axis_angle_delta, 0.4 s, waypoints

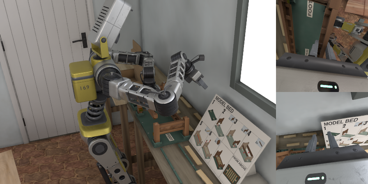R 501 -229 316, 64 5 -77, 9 -100 0, 36. L 270 -69 154, -1 0 -100, -100 1 1, 23. Base. Camera -134 -1393 933, 22 87 -44, 96 -28 -6

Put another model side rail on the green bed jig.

left position: 0.0 0.4 -5.0; rotation: -0.29 -0.96 -0.04 0.5; gripper: 0.1
base: 0.0 0.0 0.0
